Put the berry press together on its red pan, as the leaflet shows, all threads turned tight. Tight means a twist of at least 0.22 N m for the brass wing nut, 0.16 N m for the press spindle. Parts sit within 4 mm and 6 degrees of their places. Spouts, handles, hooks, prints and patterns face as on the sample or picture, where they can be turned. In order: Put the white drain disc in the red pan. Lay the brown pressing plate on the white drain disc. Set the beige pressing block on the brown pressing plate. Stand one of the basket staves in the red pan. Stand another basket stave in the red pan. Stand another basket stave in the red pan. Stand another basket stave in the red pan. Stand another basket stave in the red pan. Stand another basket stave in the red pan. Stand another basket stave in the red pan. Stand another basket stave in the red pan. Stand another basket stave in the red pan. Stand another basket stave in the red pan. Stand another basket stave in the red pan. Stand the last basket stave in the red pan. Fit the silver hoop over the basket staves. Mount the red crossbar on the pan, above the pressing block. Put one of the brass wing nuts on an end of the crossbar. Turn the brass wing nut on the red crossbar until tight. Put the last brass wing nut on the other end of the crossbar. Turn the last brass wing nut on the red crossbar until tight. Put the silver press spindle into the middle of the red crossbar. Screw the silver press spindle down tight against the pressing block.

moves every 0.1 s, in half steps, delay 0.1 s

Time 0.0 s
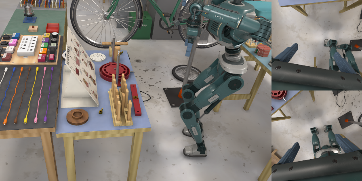C536 R584617641500600500513500599110e616576708 L579646542500600500512500599110e648602514

hold
B502501501
B508505504
B516511509
B525516513
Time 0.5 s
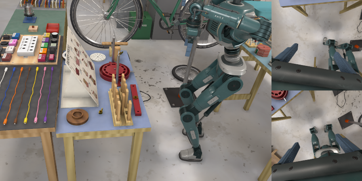C536 R582617639500600500512500599110e614576707 L578646540500600500511500599110e647602514

B533521517
B540526521
B545530524
B550533527
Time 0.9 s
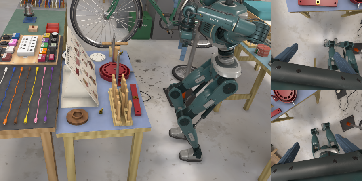C536 R569617629500600500508500600110e597576697 L569646530500600500507500600110e640602506

B555536529
B557538530
B559540532
B560540532
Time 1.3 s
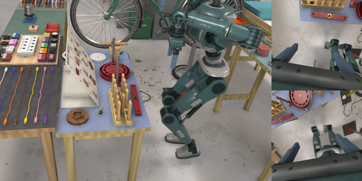C536 R543617605500600500498500600110e569576679 L553646507500600500498500600110e627602492

B559539531
B557538530
B554536529
B549532527
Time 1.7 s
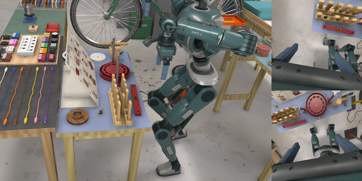C536 R520617580500600500489500599110e539576655 L539646482500600500488500599110e614602474

B545529524
B539526521
B532521517
B524516513
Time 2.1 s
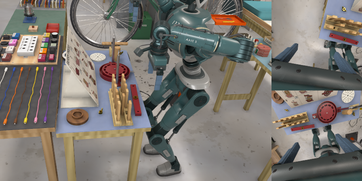C536 R505617560500600500482500598110e518576636 L530646464500600500482500598110e605602461

B516510509
B508505504
hold
hold
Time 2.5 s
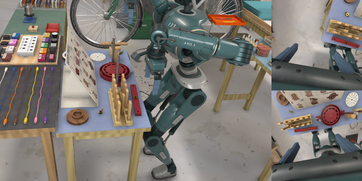C536 R500617553500600500480500598110e510576627 L528647458500600500480500598110e602602455

hold
hold
hold
hold
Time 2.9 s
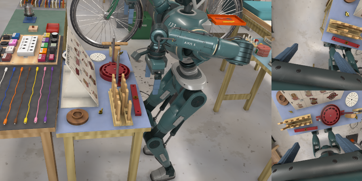C536 R501617554500600500480500598110e510576628 L528646458500600500480500598110e602602455

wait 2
L500504497502500501500
L501506493503500503500
L503512487506500502500
L503516484507500504500e509530489
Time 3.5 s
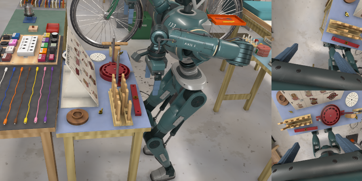C536 R501617554500600500480500598110e510576628 L528647458499600501480499598110e603603455

L501522486509500505500e509540486
L499526486511502506500e506550484
L494532485512504505500e501554483
L490538487513508506500e496556483
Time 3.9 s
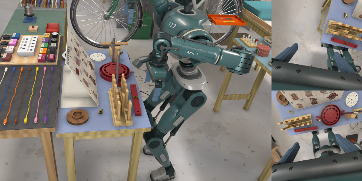C536 R501617554500600500480500598110e510576628 L529651455496600507480492598110e605611452

L484542492513510506500e488562483
L474544500513512506500e478564482
L465544508512516505500e467560483
L459542515509520505500e460554485
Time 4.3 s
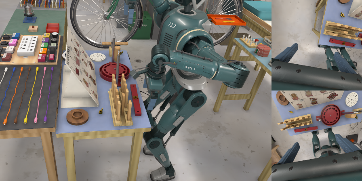C536 R501617554500600500480500598110e510576628 L525660453492598518487481597110e602623448

L452540520506524505500e451552488
Re500498500 L446534525505526504500e441544490
L442528530500530503500e431534492
L435518535496532505500e424522494
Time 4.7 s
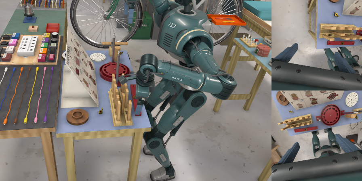C536 R501617554500600500480500598110e510576628 L516668456493597525503475597110e592634446

L435514537493532502500e423512499
L442504532489530501500e428500503
L446496531486530501500e431490505
L449492528486528501500e437482507
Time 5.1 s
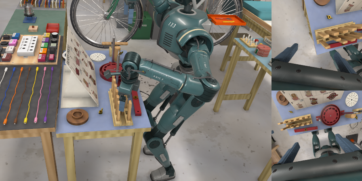C536 R501617554500600500480500598110e510576628 L503671463497598522526480594110e577637445

Re499500502 L454488521484524500500e443476510
L459484518483520502500e450474513
L466482513483518502500e463474511
L474482510484516500500e468478510
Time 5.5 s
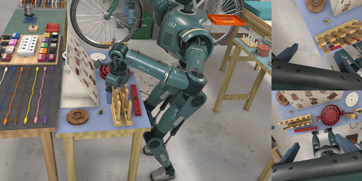C536 R501617554500600500480500598110e510576628 L493669468500599511543490590110e564632448

L479484506487512500500e474480510
L483488504490508500500e484482507
L490492502494506501500
L494496501
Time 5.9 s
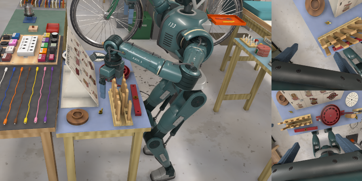C536 R501617554500600500480500598110e510576628 L488666470500600501551499586110e558628450

hold
hold
hold
R492514516 L488516505499502502460
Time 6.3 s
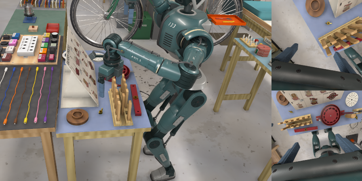C536 R501617554500600500480500598110e510576628 L488665470500600500552500585110e557627450

R482532532500502500500 L471532510500506500500
R469548550500504500500 L454550514500510500500
R465558562500506500500 L443560518500512500500
R461566569500506500500e480524572 L438568519500514500500
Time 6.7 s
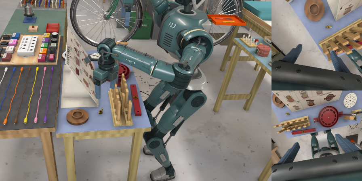C536 R496625561500600500482500598110e507578634 L481673472500600500557500582082e553629451

R459568572500504500500e484528573 L434574520500516500500
R456570575500504500500e485532571 L432576519499516502500
R457570574500506500500e487536569 L431576521499516502500
R459570575501506498500e489538566 L431576521500514500500
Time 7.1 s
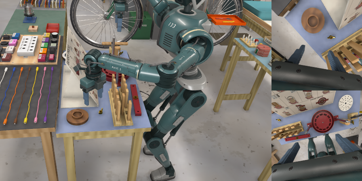C536 R487639577500600499485500599110e503585649 L467688476500600500565500576070e541634458

R457570574501506498500e492540563 L432576519500514500500
R457570574500504500500e496542561 L439570517500514503500
R457570574502504501500e500542560 L448562516500512503500
R459570575500506500500e502542554 L460552511499510502500
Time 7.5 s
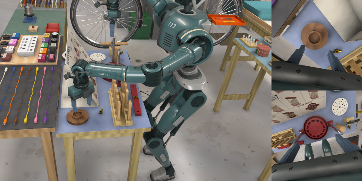C536 R478654592500600499489501599110e501593663 L453704479500600500573500569070e528640468

R459570572500506500500 L472538508
R459570572500506500500 L486520504
R457570574502504501500 L494506501
R457570574502506501500
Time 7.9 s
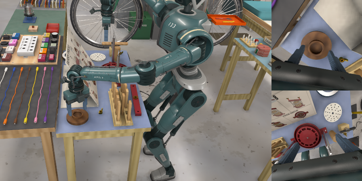C536 R470669607500600499493501600110e502602674 L448710481500600500575500566070e522644476

R459572572500506500500
R461578569500504500500e509536530
R463582563502504501500
R468586554502504501500
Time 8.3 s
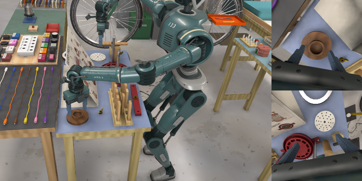C536 R461685622500600500497500600110e503611682 L448710481500600500575500566070e522645476

R472592547499504502500e496554515
R481592536e495554512
R487588525500502500500
R491566511
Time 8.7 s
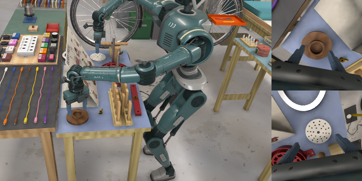C536 R456704631500600499499501600110e503621685 L448710481500600500575500566070e522644476

R497546503
R500526500
R500514500 L502500501500502500500
hold
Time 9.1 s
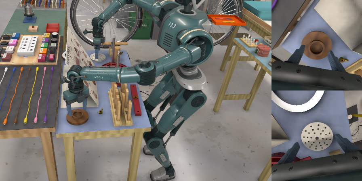C536 R455713632500600500499500600110e501626684 L448710481500600500575500566070e522644476

hold
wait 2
R502514501
R502530501
R503534503
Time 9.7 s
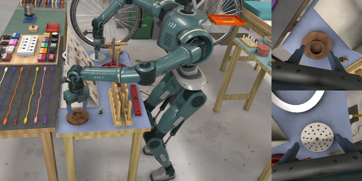C536 R455715632500600500499500600110e501627683 L449710481500600500575500566070e522644476

R502526501502500501500
R502514501
hold
hold
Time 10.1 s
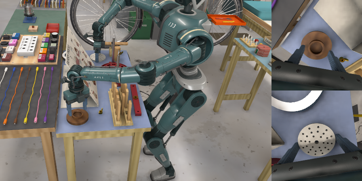C536 R455720633500600500499500600110e500629683 L449710481500600500575500566070e522644476

R498500499500500500460
R498500499500500500460
R500500500500500500460
R500500500500500500490
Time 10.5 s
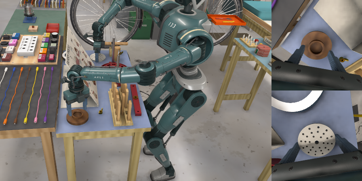C536 R455720633500600500499500600104e500629682 L449710481500600500575500566070e522644476

R500500500500500500490
R500500500500500500490
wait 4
R500476500
R500450500
R500422500
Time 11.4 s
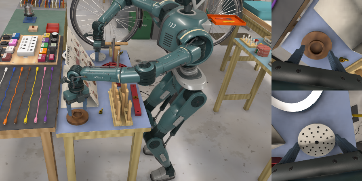C536 R455717633499600500499500600104e500629683 L448710481500600500575500566070e522645476

R501406498e518462515
R499392492500502500500e516454508
R498396480498504499500e508460499
R495418449498510499500e488464474
